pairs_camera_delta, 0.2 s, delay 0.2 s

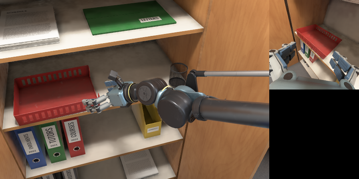R -139 24 965, -77 7 64, 52 -51 69, 120. Camera 1638, 0 -77 -64

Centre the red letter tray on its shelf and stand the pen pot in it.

position x=-30 y=-6 z=+35 rotation rx=+1.6 ry=-15.1 rz=-9.0 grip=-17
